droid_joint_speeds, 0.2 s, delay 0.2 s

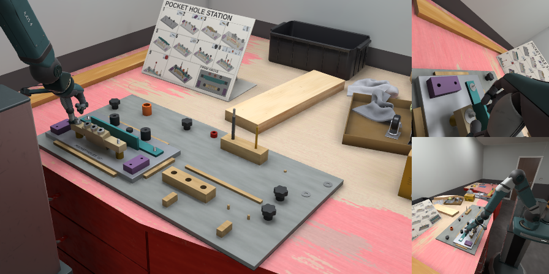R joints 71 28 126 -15 -15, 227 -473 89, -13 -11 -99, 51 -86 3, 20, tips 16 23 106, 17 71 108, 6 44 74. Torso joints 753. Base. Camera -866 302 779, 54 -68 -50, -78 -63 1

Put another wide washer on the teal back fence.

[0.38, 0.07, -0.35, 0.33, 0.13, 0.80, 0.000, 0.000, 0.000, 0.000, 0.000, 0.000, 0.000, 0.000, 0.000, 0.000, 0.000, 0.000, 0.00]
